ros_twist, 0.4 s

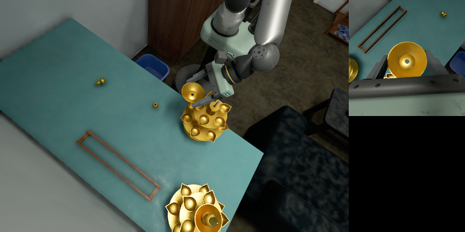R 639 122 297, 47 -47 -75, -70 -71 1, 78. Camera 968 186 808, -39 -12 -91, -58 80 15

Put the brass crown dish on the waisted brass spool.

twist: {linear: {x: -0.097, y: 0.179, z: -0.001}, angular: {x: 0.00, y: 0.00, z: 0.00}}
gripper: {position: 0.068}
